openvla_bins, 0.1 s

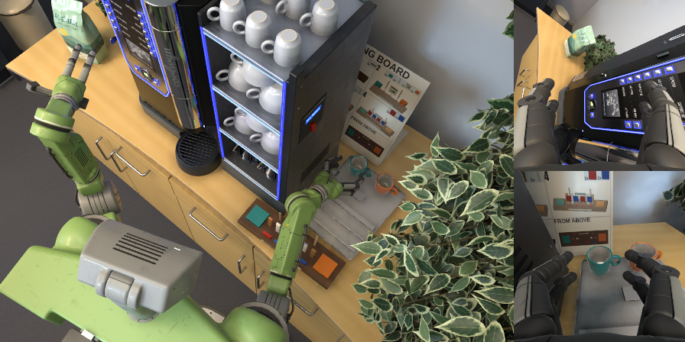R 298 0 1558, 67 -43 60, 70 63 -33, 75, tips 19 -46 147, 18 45 147, -18 46 147, -18 -45 147. L -469 -250 1247, -8 -60 80, 45 -74 -51, 126, tips 18 74 147, 18 -74 147, -18 -74 147, -18 74 147. Base. Camera 1493, -2 -45 -89

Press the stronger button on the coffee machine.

128 128 128 128 128 128 152 128 128 128 128 128 128 128 128 128 128 128 128 128 128 128 128 128 128 115 128 101 130 128 146 132 128 146 132 128 110 132 128 128 128
